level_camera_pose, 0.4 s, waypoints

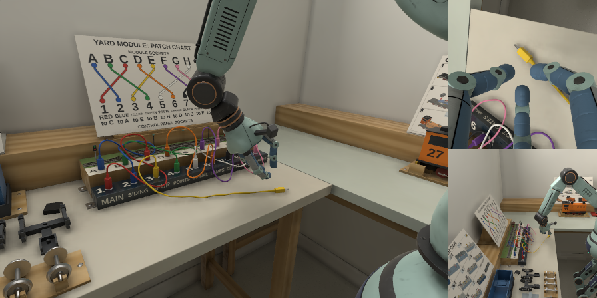R 115 254 599, 59 79 18, -76 61 -23, 21, tips 0 -18 146, 16 9 147, -16 9 147. Base. Camera 326, 1 33 94, 100 -4 0
R529564400559579518424561477021t500500500i500500500m500500500 B500500500

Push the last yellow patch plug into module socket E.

R531566400559579517424562478021i500501500m499500500
